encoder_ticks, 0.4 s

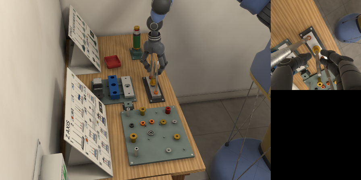R joints 122 42 -122 118 -68 17 18, 677 -225 118, -1 4 -100, -82 57 3, 25, tips 0 -25 176, 15 23 178, -15 23 178. Torso joints 554. Base. Camera 961 933 976, -12 -76 -64, -99 16 0
3433,2523,658,3388,1269,2240,2251,25,0,-25,176,15,23,178,-15,23,178,554,0,0,2048

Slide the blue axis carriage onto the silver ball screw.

3499,2505,675,3348,1218,2319,2187,31,0,-30,176,15,28,178,-15,28,178,554,0,0,2048
